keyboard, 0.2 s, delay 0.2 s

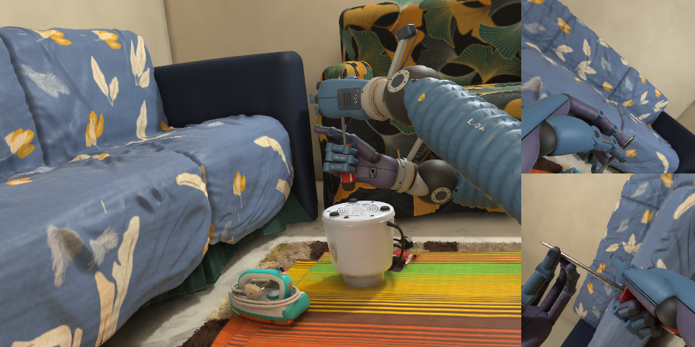R 107 157 970, -60 -40 -69, -75 -2 66, 0, tips 60 116 87, 22 40 68, 5 39 62, -11 38 65. L 139 66 1019, 11 8 99, 99 5 -11, 0, tips 14 -35 144, 23 -49 143, 6 -49 142, -10 -43 137. Camera 638, -2 19 98, 99 12 0

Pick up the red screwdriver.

R> a2 r1 index 0 0 -1 middle 0 0 -1 ring 1 -1 -1
